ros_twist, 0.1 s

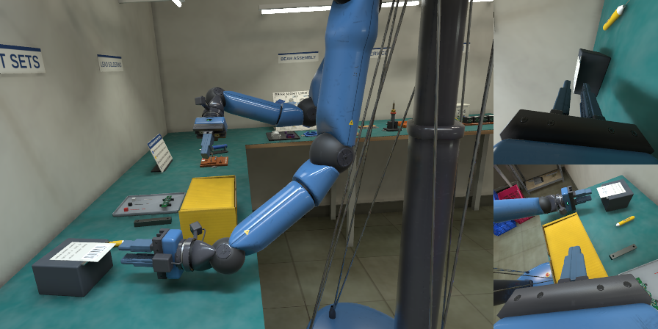R 495 135 213, -13 75 -65, 99 17 0, 0. L 522 482 77, 98 20 0, 0 0 -100, 22. Base. Camera 30 997 449, 35 -90 -28, -94 -35 -6

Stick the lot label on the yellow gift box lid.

right_twist: {linear: {x: 0.000, y: 0.000, z: 0.000}, angular: {x: 0.00, y: 0.00, z: 0.00}}
right_gripper: {position: 0.000}
left_twist: {linear: {x: 0.004, y: -0.003, z: -0.004}, angular: {x: 0.00, y: 0.00, z: 0.00}}
left_gripper: {position: 0.022}
cmd_vel: {linear: {x: 0.000, y: 0.000}, angular: {z: 0.00}}
